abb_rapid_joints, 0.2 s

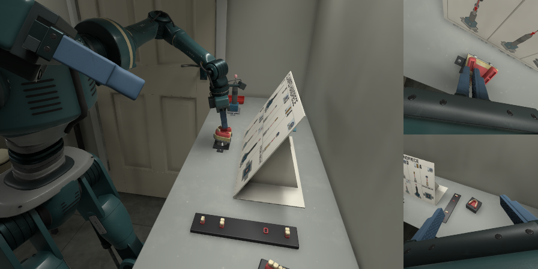R joints 76 55 -29 134 -100 90 25, 412 -164 421, 71 43 -56, 62 -75 21, 110. L joints 29 101 -52 117 -99 58 48, 331 475 79, 14 6 -99, 41 -91 0, 7. Torso joints 443. Base. Camera 603 -406 504, -34 82 -45, 93 38 -1
T_ROB_R: MoveAbsJ [75.6,54.9,-29.2,134.1,-100.3,89.5,24.7], vmax, fine, tool0;
T_ROB_R: g_MoveTo 110.0;
T_ROB_L: MoveAbsJ [28.6,101.2,-52.4,117.0,-98.8,58.4,47.9], vmax, fine, tool0;
T_ROB_L: g_MoveTo 7.0;
Set_torso [442.5];
Set_base [0.0,0.0,0.0];

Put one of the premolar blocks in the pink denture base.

T_ROB_R: MoveAbsJ [75.7,54.7,-29.3,134.0,-100.4,89.6,24.7], vmax, fine, tool0;
T_ROB_L: MoveAbsJ [28.4,100.8,-52.7,116.7,-99.0,58.1,47.8], vmax, fine, tool0;
T_ROB_L: g_MoveTo 0.0;
Set_base [0.1,0.0,0.0];
